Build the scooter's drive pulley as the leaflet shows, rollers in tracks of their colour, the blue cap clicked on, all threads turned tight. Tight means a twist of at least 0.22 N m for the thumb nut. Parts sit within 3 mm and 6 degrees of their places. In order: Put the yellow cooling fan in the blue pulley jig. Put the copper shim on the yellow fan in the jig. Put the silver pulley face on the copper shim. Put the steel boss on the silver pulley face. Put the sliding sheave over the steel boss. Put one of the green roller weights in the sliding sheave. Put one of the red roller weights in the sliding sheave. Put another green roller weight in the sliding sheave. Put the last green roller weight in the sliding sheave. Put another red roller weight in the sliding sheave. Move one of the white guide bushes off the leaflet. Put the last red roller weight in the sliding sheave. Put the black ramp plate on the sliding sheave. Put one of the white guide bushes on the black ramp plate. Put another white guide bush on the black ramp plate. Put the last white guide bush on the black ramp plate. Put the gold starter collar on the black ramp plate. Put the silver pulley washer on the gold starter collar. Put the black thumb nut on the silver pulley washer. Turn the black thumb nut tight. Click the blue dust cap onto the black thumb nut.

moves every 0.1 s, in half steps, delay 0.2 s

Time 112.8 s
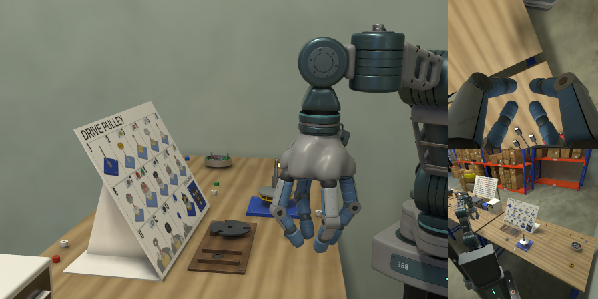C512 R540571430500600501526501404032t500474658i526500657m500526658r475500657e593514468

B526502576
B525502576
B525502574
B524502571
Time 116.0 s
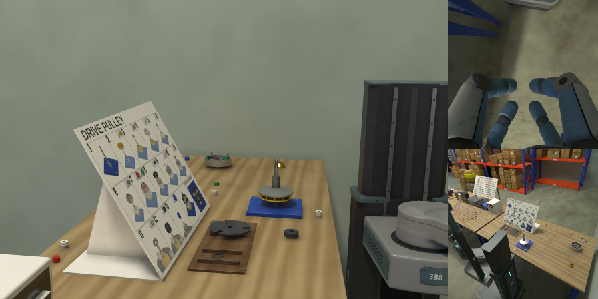C512 R609571409500600501575501434032t500474658i526500657m500526658r475500657e630514474

B430501460
B429501457
B429501456
B429502455
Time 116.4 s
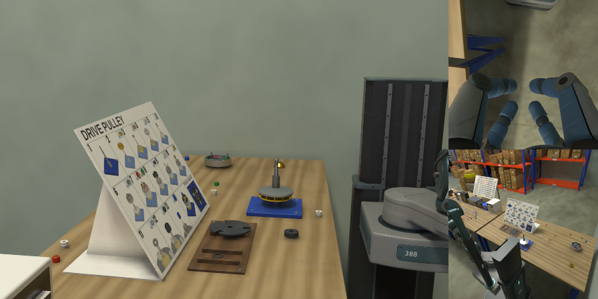C512 R594571442500600501567501425032t500474658i526500657m500526658r475500657e623514504

B431502455
B433502457
B435501459
B438501460
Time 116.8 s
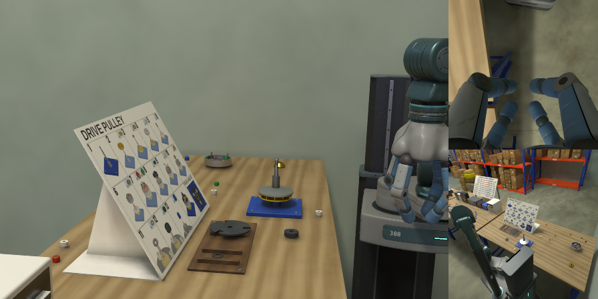C512 R582571477500600501556501417032t500474658i526500657m500526658r475500657e619514535

B442501461
B446501464
B451501468
B457501472
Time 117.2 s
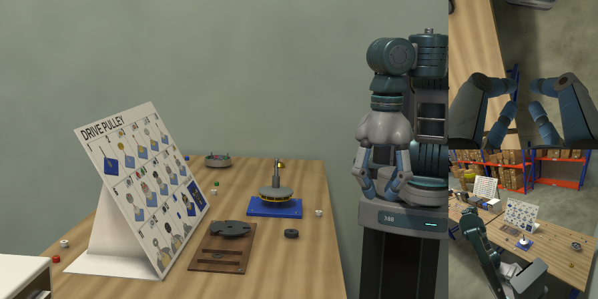C512 R576571509500600501546501411032t500474658i526500657m500526658r475500657e619514561

B463501476
B469501480
B475500485
R503500499 B482500490
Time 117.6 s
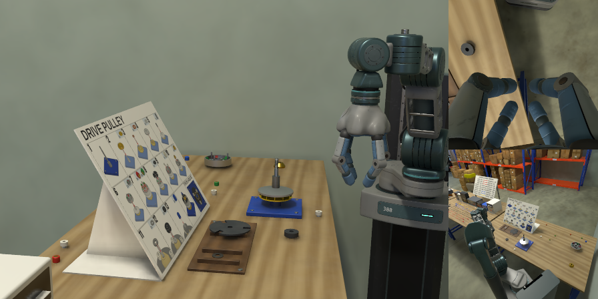C512 R573571530500600501539501408032t500474658i526500657m500526658r475500657e620514578

B490500493
R501502498
R499504497500500500500
hold
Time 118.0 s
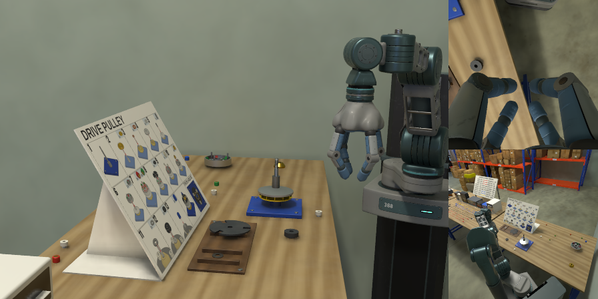C512 R574571538500600501536501407032t500474658i526500657m500526658r475500657e621514583

R500498500
hold
hold
hold
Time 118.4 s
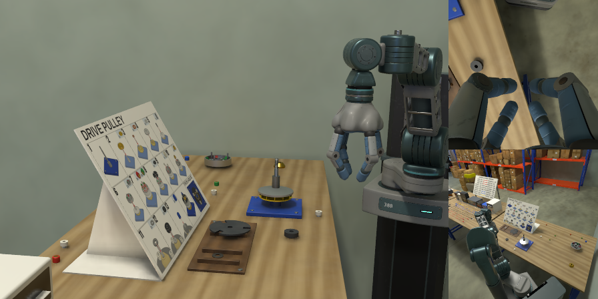C512 R573571538500600501536501407032t500474658i526500657m500526658r475500657e621514582

hold
hold
R492490520t500493500i507500500m500507500r493500500
R481478547500502500500t500481500i519500500m500519500r481500500
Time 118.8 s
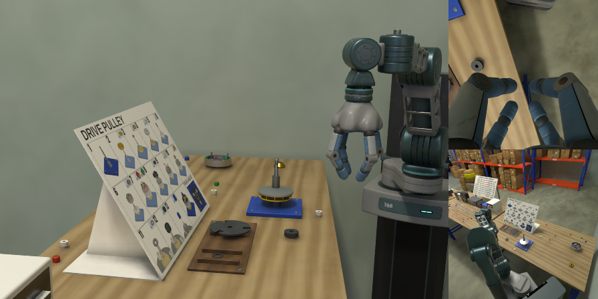C512 R573571538500600501536501407032t500474658i526500657m500526658r475500657e621514582

R468476582500504500500t500472500i529500500m500530500r470500500
R459480605500504500500t500469500i536500500m500536500r464500500
R456490616500504500500t500476500
R454500622500504500500t500486499
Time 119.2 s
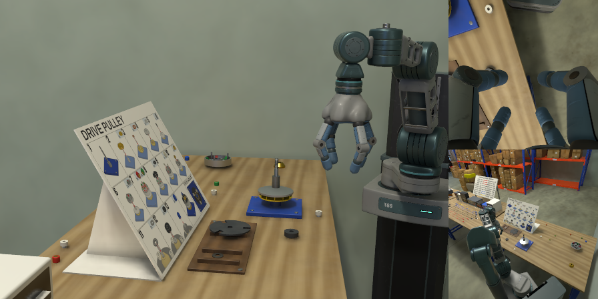C512 R567566553499600500534500406088t500446658i553500658m500553658r447500658e621510591

R454506622503506499500
R454508622503506499500
R451510623502504501500
R454510622502504501500
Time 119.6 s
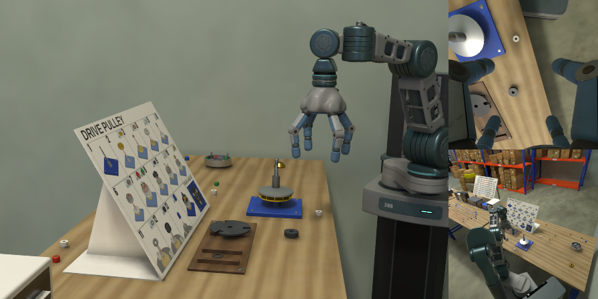C512 R558566578500600500531500405117t500432657i568500658m500568658r433500658e620510598

R454510622502504501500
R451512623502506501500r499500500
R452512621502506501500e456508534
R454512620e449512535
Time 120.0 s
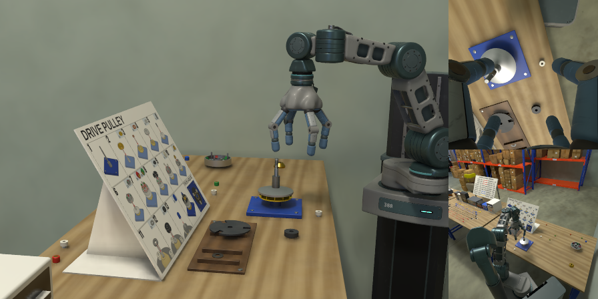C512 R548568604500600500528500404117t500432657i568500658m500568658r432500658e615512605

R452514621502504501500e452516540
R454514622500506500500e454516546
R454514620500506500500e449516549
R452514619502506501500e449516551
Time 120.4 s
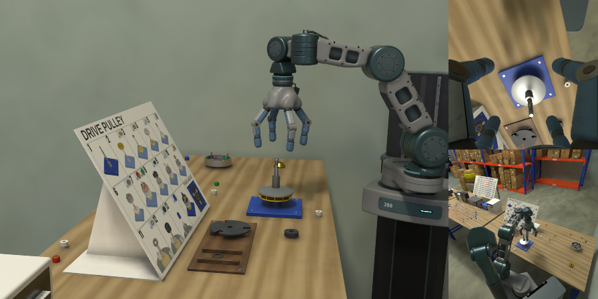C512 R539571629500600500525500403117t500432657i568500658m500568658r432500658e604514613

R452514619501504503500
R454514620499504502500
R452516619499506502500
R451518619
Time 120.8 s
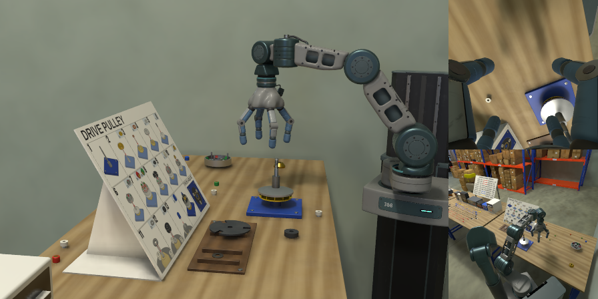C512 R529574654500600500522500402117t500432657i568500658m500568658r432500658e592517625

R452518619501504503500
R452518619502506501500
R452518619500506500500
R452520619499504502500
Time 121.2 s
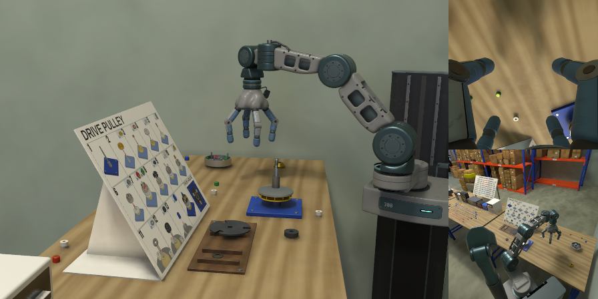C512 R520578679501600500518500402117t500432657i568500658m500568658r432500658e579521641

R452522619499504502500
R451522617501504503500
R450524621501506503500
R451528619
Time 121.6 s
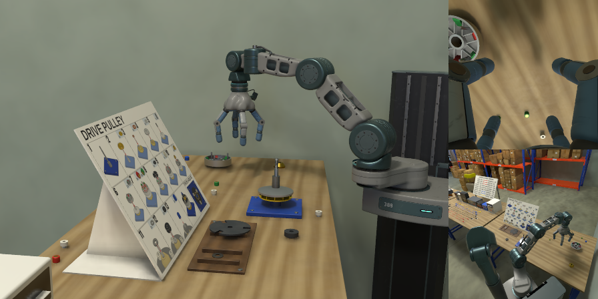C512 R511583704501600500515500401117t500432657i568500658m500568658r432500658e566525661

R452534615499506502500
R454540607
R464538583501504503500
R475532553
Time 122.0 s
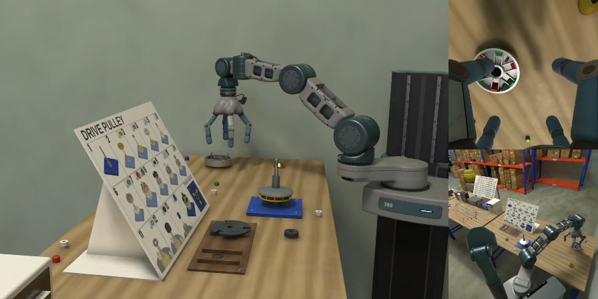C512 R502591729501600499512499401117t500432657i568500658m500568658r432500658e557532684

R483516522
hold
R497498501
hold
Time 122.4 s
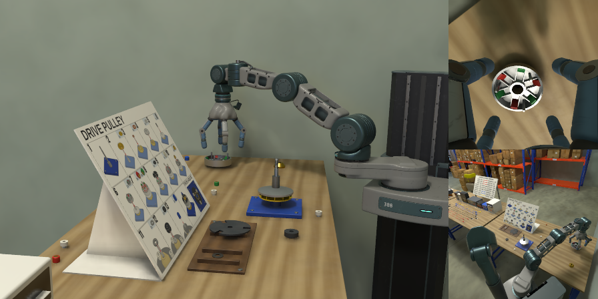C512 R498595736500600500511500401117t500432657i568500658m500568658r432500658e555538692

hold
hold
R487504496
R475510492
R483520495e482528497
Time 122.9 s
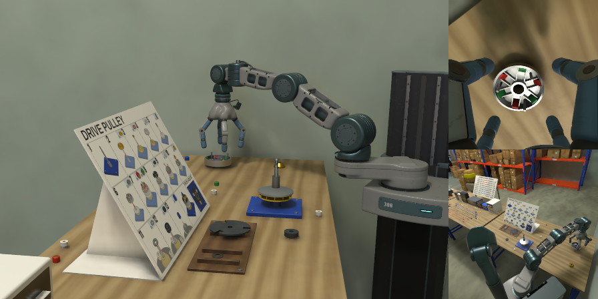C512 R498595736500600500511500401117t500432657i568500658m500568658r432500658e554538692

R496528499
R497534497500500500500
R490540497
R492544498
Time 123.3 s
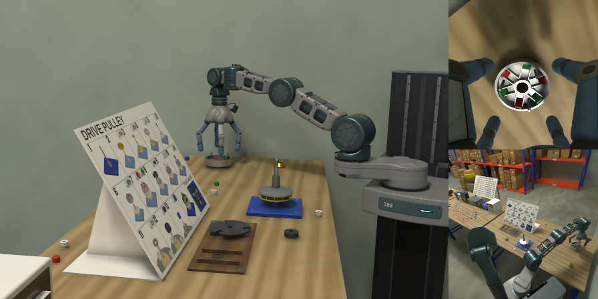C512 R495600735500600500511500401117t500432657i568500658m500568658r432500658e551545691

R497542497
R501534498
R500524500
R500514500
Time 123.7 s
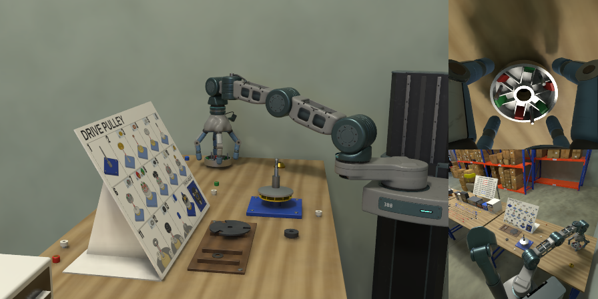C512 R494608734500600500511500401117t500432657i568500658m500568658r432500658e550553690

hold
hold
hold
Rt500506500i495500500m500496500r504500500
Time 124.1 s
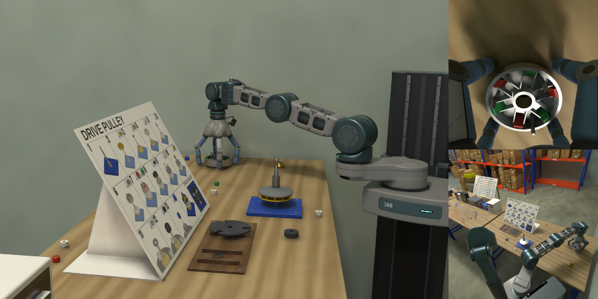C512 R494611734500600500511500401117t500432657i568500658m500568658r432500658e549554689

hold
Rt500506500m500496500r504500500
Rt500505500i495500500m500496500r504500500
Rt500505500i495500500m500496500r505500500
Rt500505500i495500500m500496500
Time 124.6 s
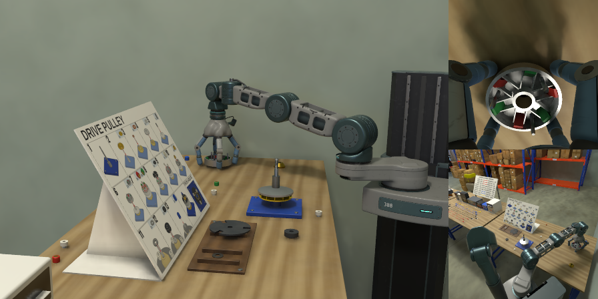C512 R494611734500600500511500401107t500438657i564500658m500564658r436500658e549554689

Rt500501500i495500500m500495500r505500500
Ri500500499r505500500
Rt500499500i501500500m500495500r505500500
Rm500500499r505500500
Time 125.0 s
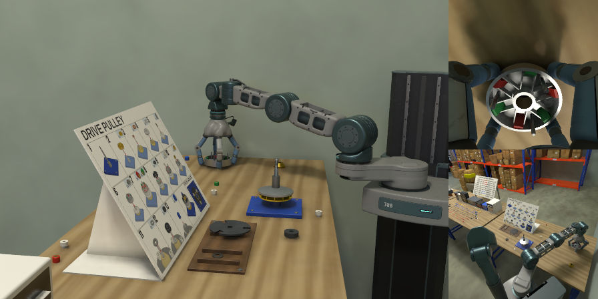C512 R494611735500600500511500401099t500441657i560500658m500560658r441500658e549554689

Rt500505500i493500500m500494499r506500499
Rt500513499i480500498m500482498r518500497
Rt500521496i468500494m500470494r530500493
Rt500522496i466500493m500467493r533500492
R500494500
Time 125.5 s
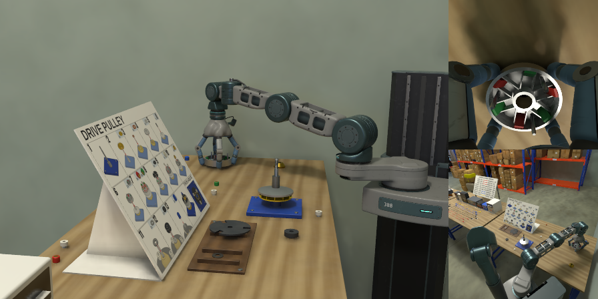C512 R494611734500600500511500401094t500443657i558500657m500556657r445500657e549554689

R500486500
R500468500
R500442500
R502440501
R502464501
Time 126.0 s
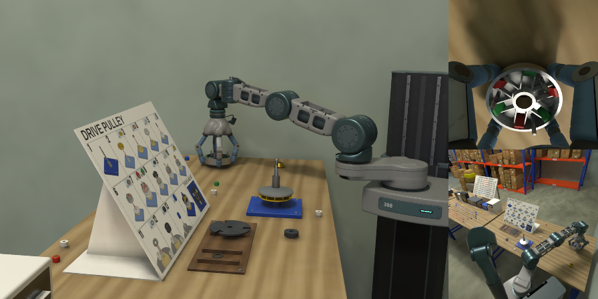C512 R494607734500600500511500401094t500444657i558500657m500556657r445500657e550548690

hold
R498498499
hold
R503496499
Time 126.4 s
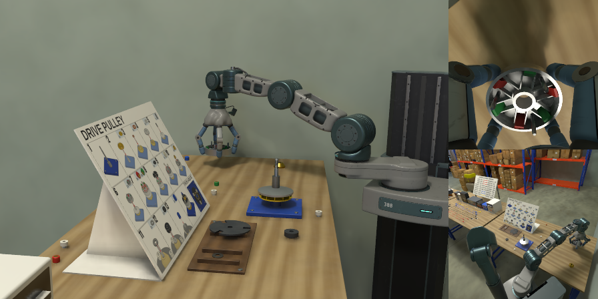C512 R494601734500600500511500401094t500444657i558500657m500556657r445500657e551544691

R506492481500502500500
R513484458500504500500
R524474428500506500500
R534466406500506500500
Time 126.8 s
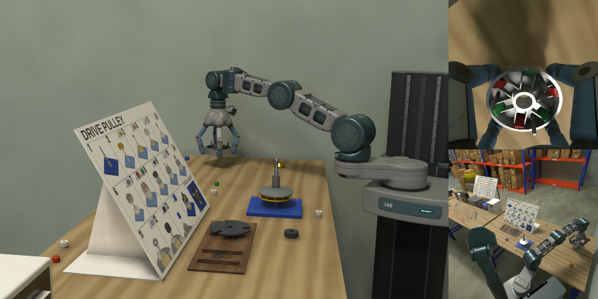C512 R495600732500600500510500400094t500444657i558500657m500556657r445500657e552544687

R538462392500508500500
R539462389501508498500
R541464387501510498500e538446399
R542464385501510498500
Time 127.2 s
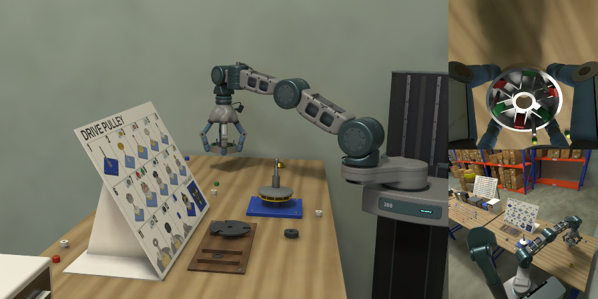C512 R501593713499600500505500400094t500444657i558500657m500556657r445500657e558538666

R540464385501508498500
R539464387499508496500
R539464387499510496500
R539464387501508498500
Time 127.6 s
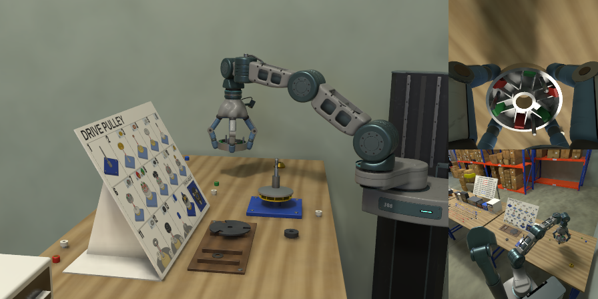C512 R509586689499600500498500400094t500444657i558500657m500556657r445500657e567530647

R540466385501508498500
R542466385501508498500
R539468387499510497500
R540468385499510497500
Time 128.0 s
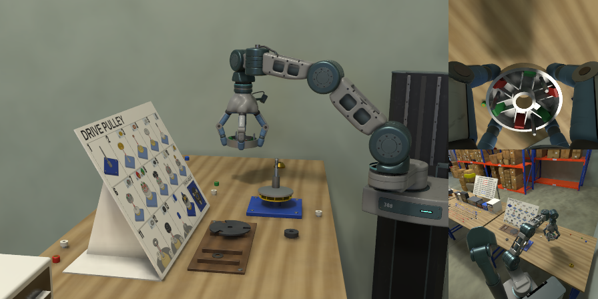C512 R517579666499600500492500400094t500444657i558500657m500556657r445500657e578522631

R540470385501508498500i467501492m499468492r532501492
R540472385501508498500i467501492m499468492r532501492
R541474383499508497500i467501492m499468492r532501492
R540478385499508497500i467501492m499468492r532501492
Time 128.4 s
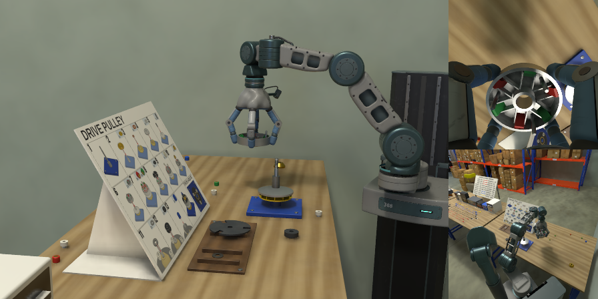C512 R524572642499600500485500401094t500444657i558500657m500556657r445500657e590516619

R540486385500508500500i467501492m499468492r532501492
R540494391500508500500i467501492m499468492r532501492
R531506413498508499500i467501492m499468492r532501492e516508461
R519516445i467501492m498468492r532501492
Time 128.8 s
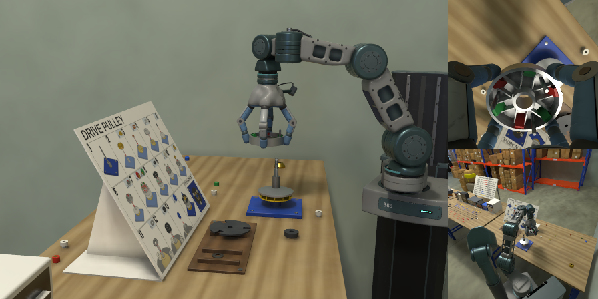C512 R532569618500600500479500402093t500444657i558500657m500556657r445500657e599513609

R508516475501502498500i467501492m498468492r532501492
R504506493501500498500i467501492m498468492r532501492
Ri467501492m498468492r532501492
Ri467501492m498468492r532501492
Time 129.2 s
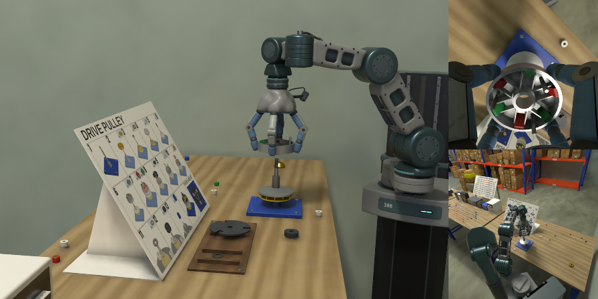C512 R536571607500600500476500403093t500444657i558500657m500556657r445500657e600515605

Ri467501492m498468492r532501492
R501510498i467501492m498468492r532501492
R499530497i467501492m498468492r532501492
R499548497i467501492m498468492r532501492
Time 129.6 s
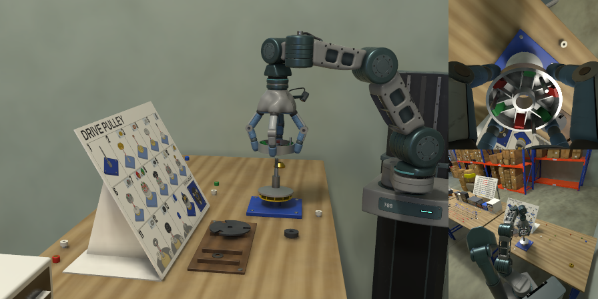C512 R536571608500600500476500403093t500444657i558500657m500556657r445500657e599516604

R500554500i467501492m498468492r532501492
R502548501i467501492m498468492r532501492
R502536501i467501492m498468492r532501492
R502522501i467501492m498468492r532501492
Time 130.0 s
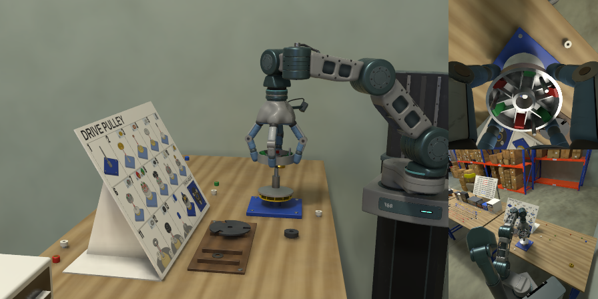C512 R536581607501600500476500403093t500444657i558500657m500556657r445500657e598526602

Ri467501492m498468492r532501492
Ri467501492m498468492r532501492
Ri467501492m498468492r532501492
Ri467501492m498468492r532501492
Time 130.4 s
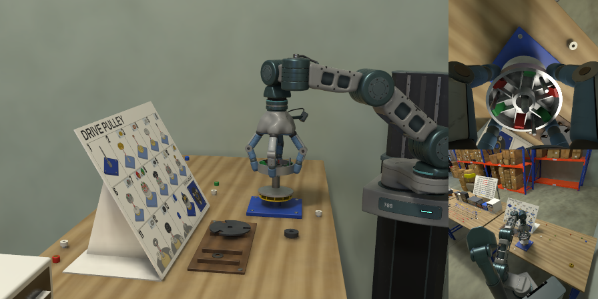C512 R536585607500600500476500403093t500444657i558500657m500556657r445500657e598529602

Ri467501492m498468492r532501492
R500502500i467501492m498468492r532501492
R502506501i467501492m498468492r532501492
R503510499i467501492m497468492r532501492
R503510499i467501492m497468492r532501492
